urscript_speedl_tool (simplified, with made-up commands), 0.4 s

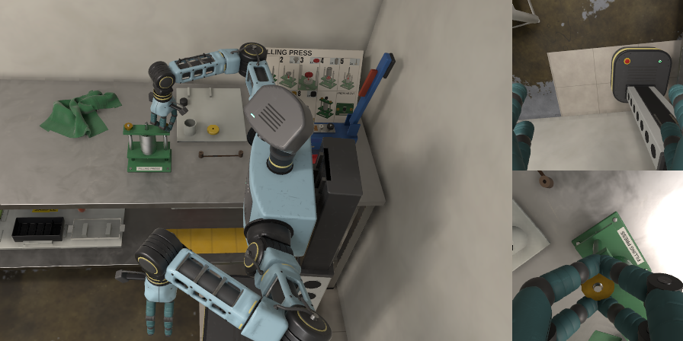R -181 1260 1189, 0 100 0, -47 0 -88, 0, tips 19 -2 130, 19 5 130, -19 4 130, -19 -4 130. L -94 1059 468, 0 100 0, 2 0 100, 112, tips 19 66 131, 19 -66 131, -19 -66 131, -19 66 131. Base. Camera 1450, 8 78 63, 99 -10 0

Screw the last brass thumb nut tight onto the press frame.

right: speedl(in_tool([0.000, 0.000, 0.000, 0.00, 0.00, 2.19]), a=5)
right: rq_move(255)
right: set_thumb([0.000, 0.000, 0.000])
right: set_index([0.000, 0.000, 0.000])
right: set_middle([0.000, 0.000, 0.000])
right: set_ring([0.000, 0.000, 0.000])
left: speedl(in_tool([0.000, 0.000, 0.000, 0.00, 0.00, 0.00]), a=5)
left: rq_move(0)
left: set_thumb([0.000, 0.000, 0.000])
left: set_index([0.000, 0.000, 0.000])
left: set_middle([0.000, 0.000, 0.000])
left: set_ring([0.000, 0.000, 0.000])
set_base([0.000, 0.000, 0.000])
